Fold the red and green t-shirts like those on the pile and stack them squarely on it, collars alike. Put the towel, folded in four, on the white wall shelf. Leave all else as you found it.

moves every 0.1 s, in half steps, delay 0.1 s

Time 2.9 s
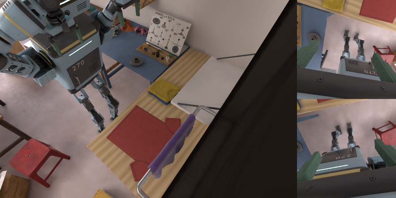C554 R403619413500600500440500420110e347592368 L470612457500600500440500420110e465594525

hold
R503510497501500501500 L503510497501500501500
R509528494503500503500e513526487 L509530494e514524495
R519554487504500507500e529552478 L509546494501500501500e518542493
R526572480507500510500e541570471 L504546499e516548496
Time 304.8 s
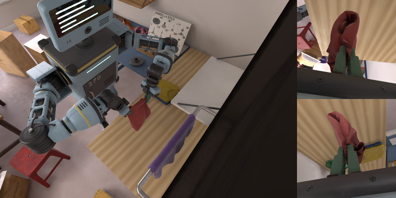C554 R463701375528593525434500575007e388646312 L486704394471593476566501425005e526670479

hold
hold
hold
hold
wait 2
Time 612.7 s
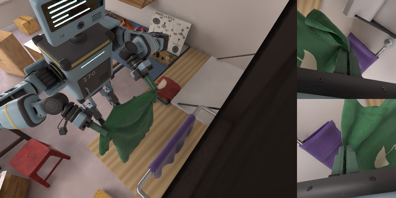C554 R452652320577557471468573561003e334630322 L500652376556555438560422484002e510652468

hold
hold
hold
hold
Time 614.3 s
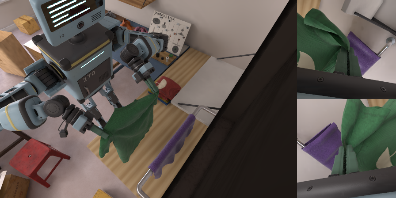C554 R454654316577556469471573561003e335631322 L502654371556555438558421482002e509652465

R523520458496508496500 L532522447504506490500
R526522461496508496500 L535524449503506492500
R530526459497506497500 L539528448504504490500
R536528457497504497500 L542530445504502490500
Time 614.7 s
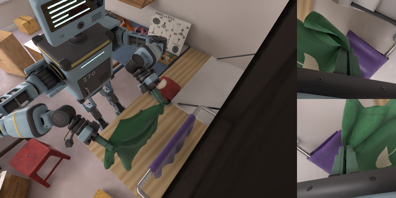C554 R459659306576554464476575561003e340632320 L509658359557554438552418477002e507653460

R532532461496504499500 L540534452504502490500
R523538472496502499500 L530538465504502490500
R507544490497502500500 L513546487504502493500
R491550508 L493552507
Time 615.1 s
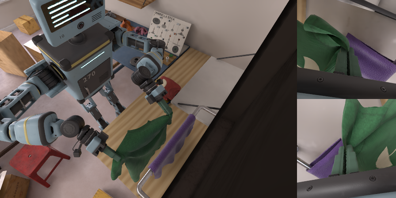C554 R466666298576552461479577560003e347634319 L517666349560552439546416473002e504656455

R481556521501500501500e486516497 L481558521501500501500
R476560527503498503500 L476558527501500504500
R474556528504498504500 L476558529503502506500
R474554528504498504500 L474554528504502507500
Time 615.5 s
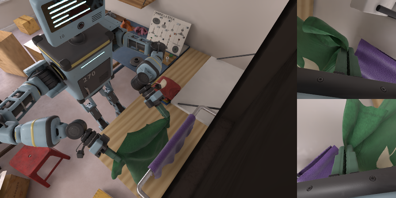C554 R463678302575553461478576561003e345638318 L514678352559553439546416472002e506663458

R473554529504498504500 L471554531504502507500
R471552531507498504500 L470552532504502507500
R470550532507498504500 L470550532504502507500
R468550534506498506500 L471550534503502506500
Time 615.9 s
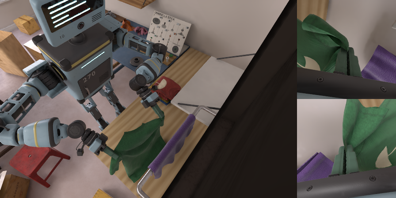C554 R457690308574557464474573563003e341644317 L508690359555558440550419469002e507669462

R468550534506498506500e482516501 L468550534503502506500
R468550534506498506500e486514503 L470550535504502507500
R470550532507498504500e486514503 L468550534504502507500
R470550532507498504500e482518501 L470548532504502507500
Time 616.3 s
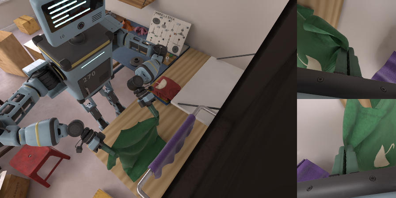C554 R450700316572561468470569566003e337648318 L501700366551562440554423466002e508675467

R468552534507498507500e484528501 L471552534506502509500
R470548532507498507500e486530503 L471548534506502509500
R470546532506496506500e487520504 L471546534506504509500
R470552532506496509500 L468552534506504509500
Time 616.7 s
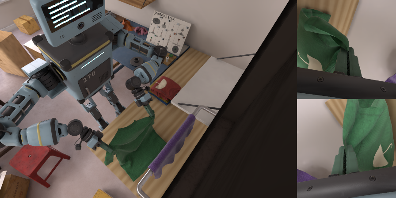C554 R443711323570566472467564569003e333653318 L495711373547566441557427463002e508680472

R471550534507498507500 L468548534506502509500
R470550535507498507500 L470548535507502507500
R468548534507496507500e487524504 L470550535506504509500
R468548534507496507500 L470548535506504509500
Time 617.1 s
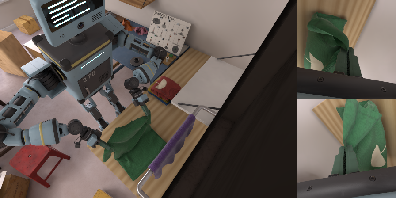C554 R437722330567571477462559571003e331656318 L488722381541571443561432459002e508686477

R467548535507498507500 L470546535506502509500
R468546536506498509500 L467546535506502509500
R468548536507496510500 L468548536506502509500
R468548536508496509500e490522504 L468548536506504509500
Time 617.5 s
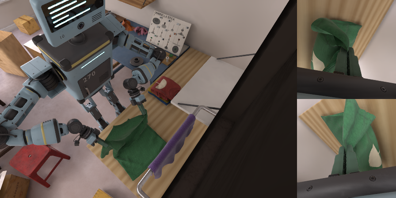C554 R430732338563575482457554573003e330661319 L481732388535576445564438455002e507692482

R467546535508496509500 L468546536507504510500
R467546535508496509500 L467546538507504510500
R468546536507496507500 L467546538507504510500
R467546538507496507500e494524506 L467544538507504510500
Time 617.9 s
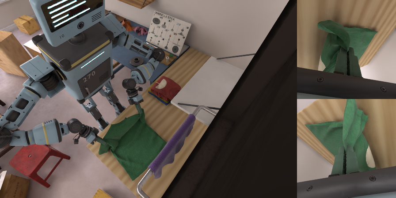C554 R423742345558580488452546574003e328665320 L474742396528580448567444451002e505696487

R467544538508496509500 L468542536507504510500
R466544536508496509500 L467544538507504510500
R467542538507496510500 L466544539507504510500
R466542539507496510500e499524504 L466542539506502509500
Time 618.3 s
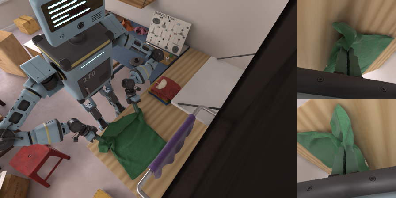C554 R415752354554584494447539575003e328669321 L467752404520585451569452446002e503701492

R466542539507496510500e489534511 L466542539507504510500
R467540535506498509500e481538515 L468538536506504509500
R479522521504498504500e484522513 L481522524504502504500
R491508508e494506503
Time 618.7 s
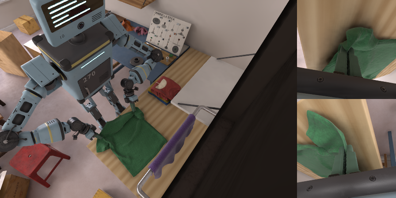C554 R408761362548588500443532576003e326676323 L460760412514588454571459443002e501705498

L500500500
hold
hold
hold
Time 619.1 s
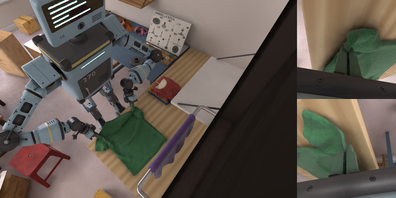C554 R407762363548588501442531575003e325677323 L459761414513588455571460442002e501705498

hold
hold
hold
hold
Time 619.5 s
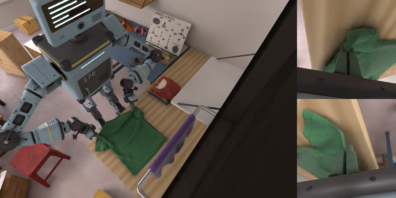C554 R407762363548588501442531576003e325677323 L459761414513588455571460442002e501705498

hold
hold
hold
hold
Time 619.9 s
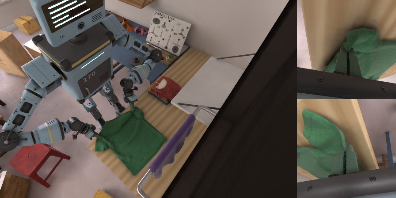C554 R407762363548588501442531576003e325677323 L459761414513588455571460442002e501705498

hold
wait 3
R499506501500500500509e494508506 L499506501501500501510
R497510503500500500523e489516511 L497510503500500500524
Re490512507 L497508503500500500500
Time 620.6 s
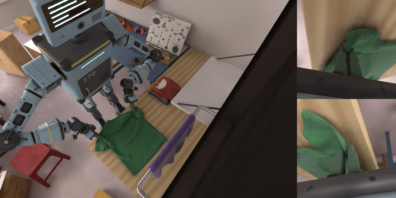C554 R407763363548588501442531576014e325678324 L459762414513588455571460442011e501705498

hold
hold
R500498497500500500508 L501496499500500500508
R496494499 L500492503
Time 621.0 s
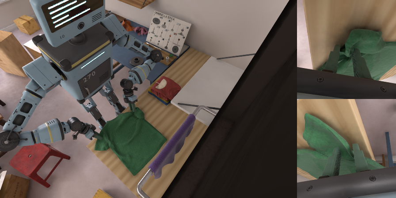C554 R407763363548588501442531576033e324679324 L458763414513588455571460442033e500706498

R492486500 L499486507
R487472501 L496474513
R480464500 L494464517
R479460501 L494458523e511480509
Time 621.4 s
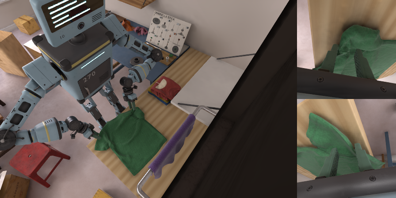C554 R405759363547588501442531575034e321677325 L458758416513588455571460442034e501705499

R483472500 L494460523
R493486499 L496474513
hold
hold
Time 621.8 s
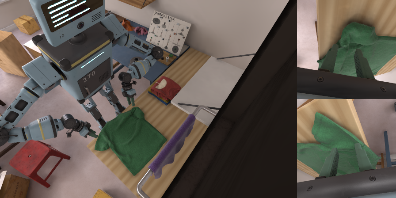C554 R402754363548588501442531575034e316672326 L457752420513588455571460442034e503702501

hold
hold
R530486488500500503486 L516488468501500501486
R560470472500500506500 L535476435503500500500
R571462464500500506500 L543470421506502500500
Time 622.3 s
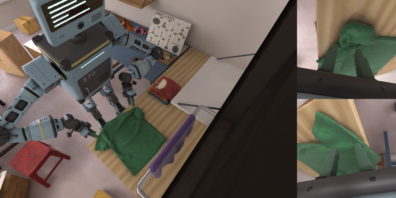C554 R404753362547588501442530576027e318672325 L458751417512589456571461442028e503701499

R568460464500500506480 L542468426506502500480
R563456461499500504500 L540462433503500500500
R558452460499500504500 L542458437503500500500e510464453
R556452457 L543456438e510462456
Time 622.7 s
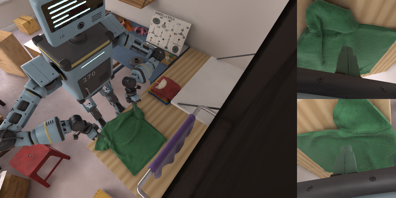C554 R419744354543590500441528575000e328673321 L467744401512590458571463440000e506695487

R556450454499500501500e538482485 L543452438501500499500e508464456
R553448454e537480486 L542450442e505466459
R551444453496500501500e537480489 L543442444501500499500
R547444451 L542440448501500499500
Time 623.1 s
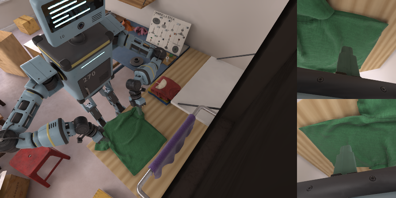C554 R431733344542591499440528575000e336669318 L476733388513591460570463439000e508687477

R542446451499500501500 L540442452501500499500
R526466469 L524464471
R509488489
R500500500 L501500501
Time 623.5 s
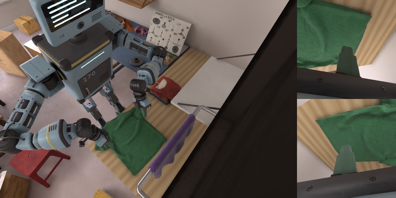C554 R440723335541591498440529574000e342666317 L484722378513591461570464439000e508680470

hold
hold
hold
R500508500e500512500 L500508500
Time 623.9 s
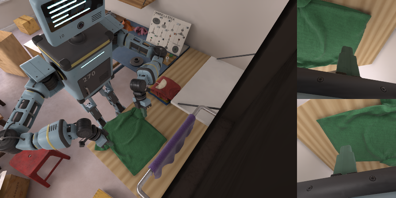C554 R440723335541591498440529574000e342666317 L484722378513591461570464439000e508680470

R499524501501500501500e501540499 L499526501501500501500e504530496
R497544503503500503500e501570496 L499544501e509558492
R499554501e501586496 L499554501501500501500e511572489
R500552497e500586497 L499552499e510570490
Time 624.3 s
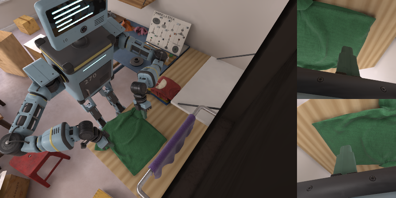C554 R439730335539592499439526575000e343674316 L484730379512592462571465438000e509686470

R500546500e500576497 L500544500e509562492
R500540500e501568499 L500540500e509556492
R501534499e503562497 L501534499e509552492
R501536499e503562497 L501534499e506552492
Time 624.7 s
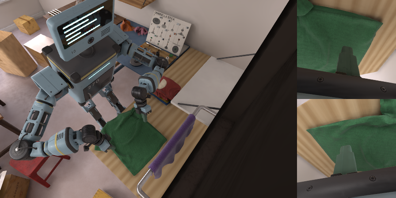C554 R439740335540592499439527575000e343691316 L484740379512592462570465438000e511701468

R500536500499500499500e503564500 L501534499499500499500e506550492
R500532500e503564500 L501532499e506548492
R501522499e506560500 L501522499499500499500e506542492
R504506499499500499500e506540503 L501506499e503522494
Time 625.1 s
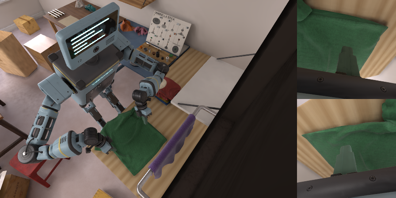C554 R439747335540592498440528575000e343705316 L484747378513591461570464439000e513712467

Re503516503
L500498500
hold
hold
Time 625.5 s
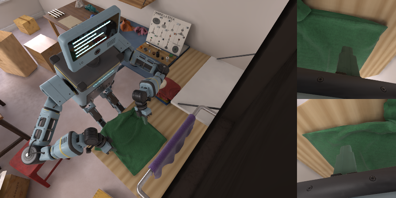C554 R440747335541591498440529574000e344710316 L484747378513591461570463439000e513715466

R524504479499500496500 L524506479496498499500
R549506458500500492500 L549508458492496497500
R559510451500502492500 L556512451492496497500
R557512453499502490500 L554514453492496497500
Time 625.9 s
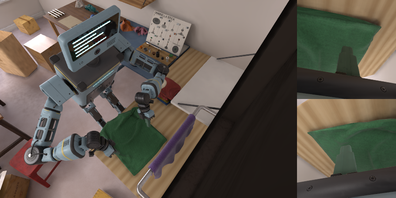C554 R446748329544590498441531575000e346712316 L491748373515589458571460441000e513715466

R553516457499500490500 L550516457490496498500
R553520457500500489500 L549520461489496497500
R551526458499500490500 L546528464490496498500
R547534460497500491500 L544534465492496500500
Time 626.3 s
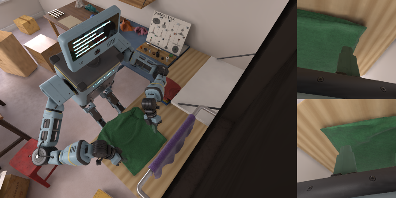C554 R458752319551586497444536575000e353716316 L502752363518586452572455446000e512716464

R546542461497500491500 L543542467492496497500
R541546465499500493500 L537546472492496497500
R526530480499500496500 L523530483
R509510494
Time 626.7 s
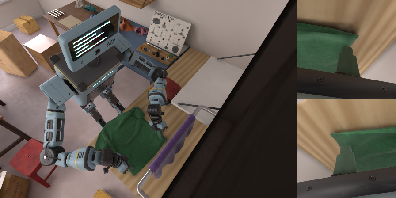C554 R468761312555583496445539574000e360721318 L510761357520583448573452451000e509719462

R499500499
L499500501500498500500
hold
hold
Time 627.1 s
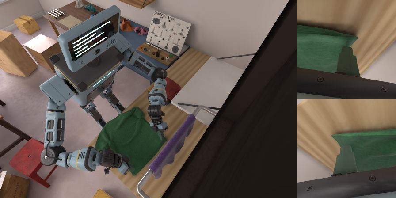C554 R468761311556583496446540574000e361722319 L511761356520583448573452452000e509719462

hold
R500506500 L500504500
R500510500 L500510500
R500512500 L500512500
R500512500 L500512500
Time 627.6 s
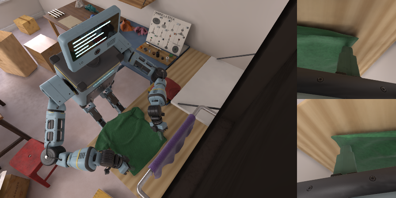C554 R468762311555583496446540574000e361722319 L511762356520583448573452452000e509720462

R499512501 L500512500
R500512503 L500512500
R500512500 L500510500
R500508500 L499508501
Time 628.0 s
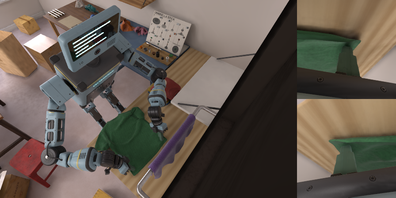C554 R468765311556583496446540574000e360723319 L511764356520583448573452452000e508721462

R500500500 L500500500
hold
hold
hold
